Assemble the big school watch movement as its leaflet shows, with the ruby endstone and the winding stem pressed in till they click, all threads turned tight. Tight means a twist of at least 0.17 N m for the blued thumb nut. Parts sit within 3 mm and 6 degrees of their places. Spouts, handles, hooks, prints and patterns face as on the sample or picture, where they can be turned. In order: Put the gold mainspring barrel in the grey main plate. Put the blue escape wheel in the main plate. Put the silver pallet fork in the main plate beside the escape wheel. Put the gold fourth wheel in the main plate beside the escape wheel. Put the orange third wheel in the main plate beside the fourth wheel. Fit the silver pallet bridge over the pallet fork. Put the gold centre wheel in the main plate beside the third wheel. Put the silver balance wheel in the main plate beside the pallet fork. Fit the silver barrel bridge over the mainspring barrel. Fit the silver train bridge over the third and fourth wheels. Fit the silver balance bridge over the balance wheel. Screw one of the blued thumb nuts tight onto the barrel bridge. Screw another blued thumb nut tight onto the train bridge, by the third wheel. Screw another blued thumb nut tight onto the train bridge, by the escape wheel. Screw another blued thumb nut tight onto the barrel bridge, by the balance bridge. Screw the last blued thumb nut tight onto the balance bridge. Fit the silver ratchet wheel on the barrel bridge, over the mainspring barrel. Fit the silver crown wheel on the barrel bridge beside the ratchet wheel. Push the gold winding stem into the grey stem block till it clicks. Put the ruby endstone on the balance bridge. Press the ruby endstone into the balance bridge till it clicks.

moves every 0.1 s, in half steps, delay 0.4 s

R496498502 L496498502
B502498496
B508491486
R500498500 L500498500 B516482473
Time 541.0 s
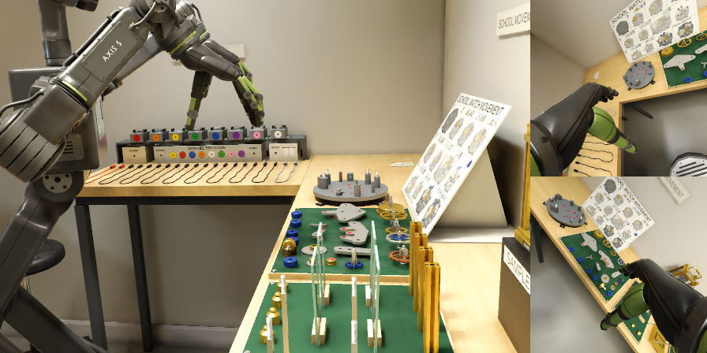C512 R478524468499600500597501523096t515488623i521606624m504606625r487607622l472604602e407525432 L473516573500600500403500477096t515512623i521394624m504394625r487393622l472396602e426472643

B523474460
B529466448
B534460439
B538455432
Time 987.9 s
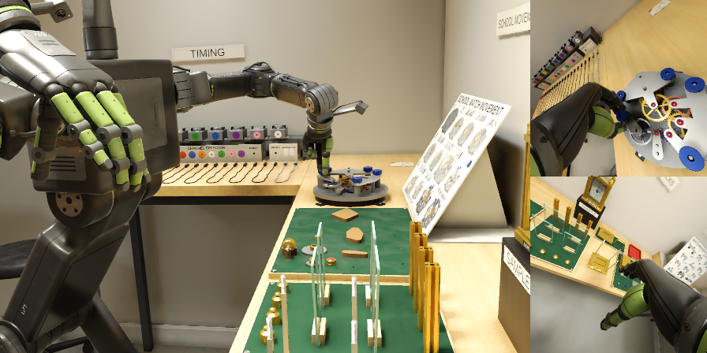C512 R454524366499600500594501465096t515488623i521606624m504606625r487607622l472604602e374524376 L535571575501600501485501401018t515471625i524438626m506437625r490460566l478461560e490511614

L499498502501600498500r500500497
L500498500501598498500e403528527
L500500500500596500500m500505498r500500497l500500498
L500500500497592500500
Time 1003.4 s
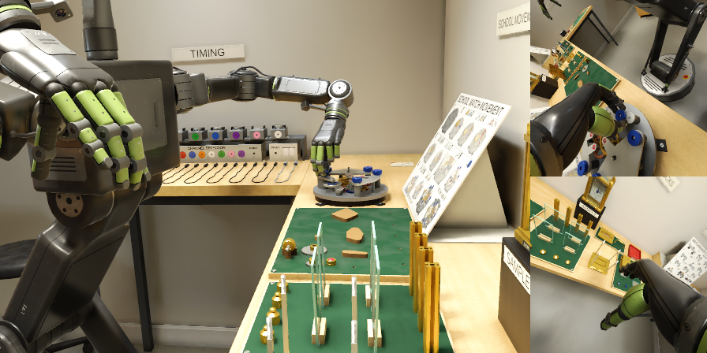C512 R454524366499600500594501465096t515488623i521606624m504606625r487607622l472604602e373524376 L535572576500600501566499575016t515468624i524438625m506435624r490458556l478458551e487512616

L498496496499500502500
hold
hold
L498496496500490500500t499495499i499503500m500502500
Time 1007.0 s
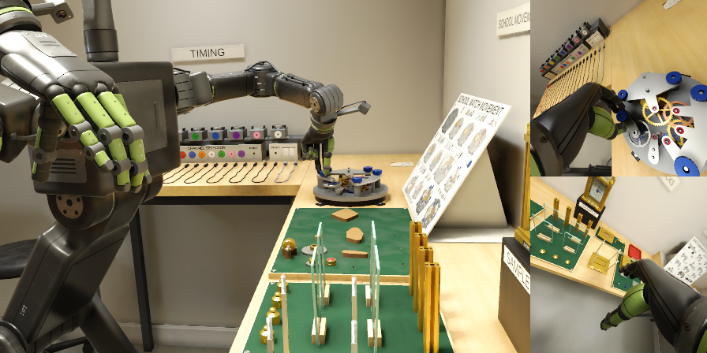C512 R454525366499600500594501465096t515488623i521606624m504606625r487607622l472604602e373524375 L535571575502600501514501401023t515472625i524434626m506434625r490460564l478460558e495510610

L499500502500502500500
L499498502500508500500t500499500i500506500m500504501
L499498502500520500500t501495499i500503499m500501499
L499500502500550500500t501489497i499505498m500503498r500500498l500500499
L497500500500580500500t501484495i499507497m500505497r500500497l500500497
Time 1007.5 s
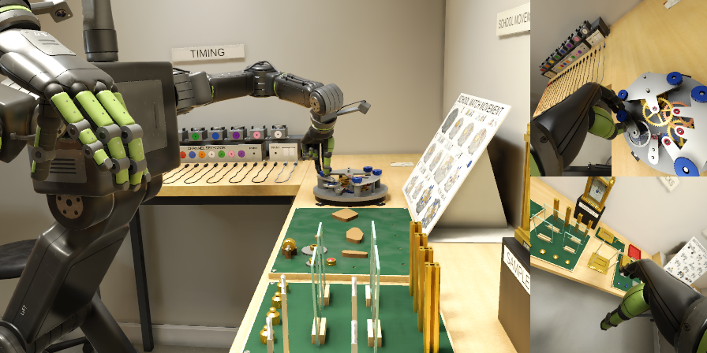C512 R454524366499600500594501465096t515488623i521606624m504606625r487607622l472604602e373524375 L535571575501600501513501401022t515472625i524435626m506435625r490460566l479461559e495510610

L497498500500594500500t500483495m500506498l501500497
L499498502500596500500t500485495i499508497r500500497
L499498502500598500500m500506498r500500497l501499498
L499498502500598500500t499486496r500500497l500500498
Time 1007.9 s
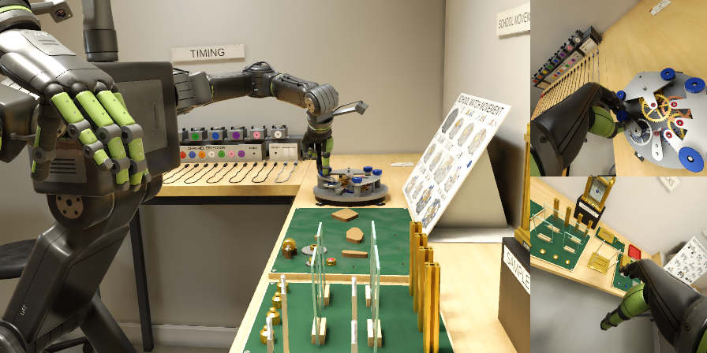C512 R454524366499600500594501465096t515488623i521606624m504606625r487607622l472604602e373524375 L535571575501600501486501401017t516470625i524438626m506438625r490460565l479461559e490511614

L500498500498598499500
L500498500498594499500r500500497l500500498
L500498500498592499500
L500498500498592499500e430514513
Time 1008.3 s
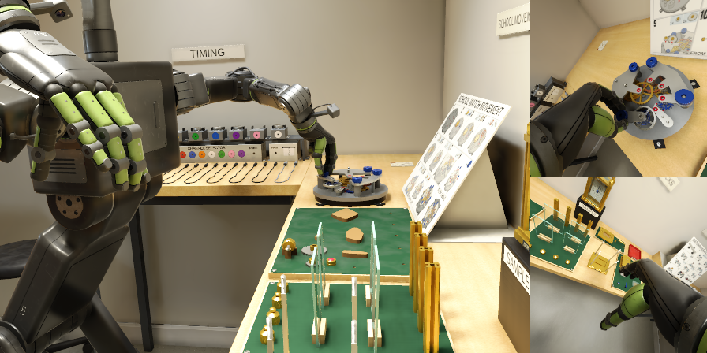C512 R454524366499600500594501465096t515488623i521606624m504606625r487607622l472604602e373524375 L535571575500600500430500428016t516469624i524438625m506438625r490460562l479461556e477514622

L500498500500588497500t495486496r500499498l500499498
L501498498500578497500
L501498498500548497500t492487496
Lt491487495r499499499l500499499
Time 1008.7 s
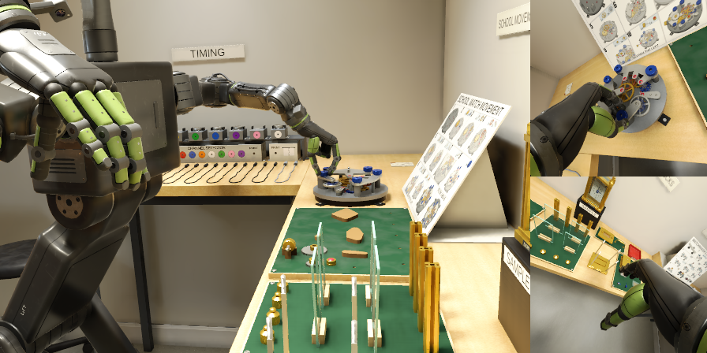C512 R453524366499600500594501465096t515488623i521606624m504606625r487607622l472604602e373524375 L535571575499600501400499491015t519468624i524438625m505439625r491460559l479460554e457518629

L503498503500504500500
Lt489487495i499506499m501506497r499499499
hold
Lt493490497i499504499m501504498r500499499
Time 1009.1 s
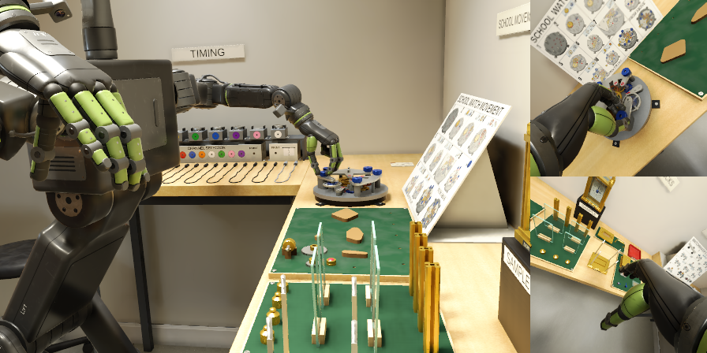C512 R453524366499600500594501465096t515488623i521606624m504606625r487607622l472604602e373524376 L535571575501600501410500544014t521468625i524440625m505438625r491459557l479459552e451518630

L503496503502498501500t498496499i499501499m500502499r501500500
L502492504502492501500t501501500i500499499m499499500r500501500
L502486501500482500500t500503500i500497499m499497500
L502482501500468500500t500504500i500497500m500496500
